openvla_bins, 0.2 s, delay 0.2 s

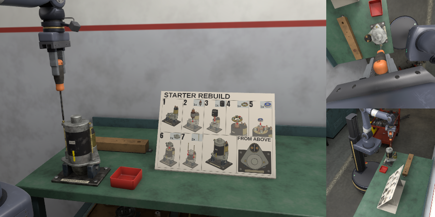R -337 -122 906, 2 96 27, -13 27 -95, 31. Camera 495, -2 -96 -27

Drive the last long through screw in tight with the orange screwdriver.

127 129 129 126 44 104 52
